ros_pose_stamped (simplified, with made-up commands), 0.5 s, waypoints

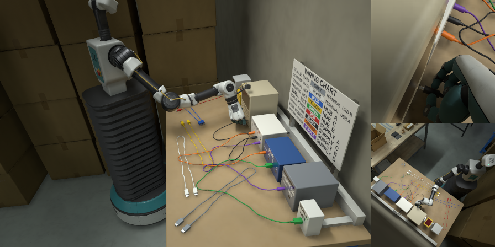R 460 -620 870, 43 9 -90, -48 -82 -31, 2, tips 18 34 106, 19 57 107, 7 45 63, -10 43 56, -22 42 51. Base. Camera -416 -1487 1658, 43 73 -53, 83 -56 -10
pose: {position: {x: 0.4603, y: -0.6198, z: 0.8697}, orientation: {x: -0.933, y: 0.279, z: -0.199, w: 0.107}}
gripper: {position: 0.0017}
thumb: {thumb_x: 0.0182, thumb_y: 0.0340, thumb_z: 0.1062}
index: {index_x: 0.0193, index_y: 0.0565, index_z: 0.1074}
middle: {middle_x: 0.0067, middle_y: 0.0448, middle_z: 0.0629}
ring: {ring_x: -0.0099, ring_y: 0.0428, ring_z: 0.0558}
little: {little_x: -0.0217, little_y: 0.0419, little_z: 0.0508}
base: {forward: 0.0000, left: 0.0000, turn_left: 0.000}

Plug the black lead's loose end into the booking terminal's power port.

pose: {position: {x: 0.4679, y: -0.6233, z: 0.8714}, orientation: {x: -0.931, y: 0.284, z: -0.203, w: 0.106}}
gripper: {position: 0.0000}
thumb: {thumb_x: 0.0188, thumb_y: 0.0390, thumb_z: 0.1042}
index: {index_x: 0.0201, index_y: 0.0512, index_z: 0.1042}
ring: {ring_x: -0.0100, ring_y: 0.0430, ring_z: 0.0556}
little: {little_x: -0.0211, little_y: 0.0412, little_z: 0.0509}
base: {forward: 0.0001, left: 0.0000, turn_left: 0.000}
